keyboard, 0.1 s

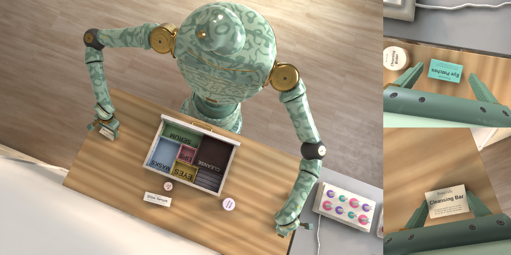R -426 1298 315, -18 94 -28, -85 0 52, 79. L 414 1255 -118, 30 94 -15, -44 0 -90, 100. Base. Camera 2094, -1 97 25, 100 1 0

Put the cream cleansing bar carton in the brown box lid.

R> x3 L> a1 r1
